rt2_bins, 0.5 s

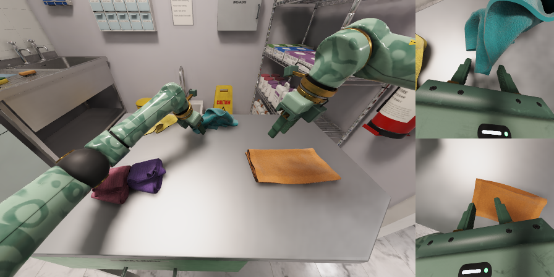R 549 -206 979, 17 20 -96, 50 -86 -9, 41. L 725 45 860, 38 -31 -87, -65 -76 -1, 57. Base. Head 0 40. Camera 227 0 1220, 77 0 -64, 0 -100 0

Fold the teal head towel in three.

0 128 128 128 128 128 128 160 129 128 127 128 128 128 123 128 128 128 128 128
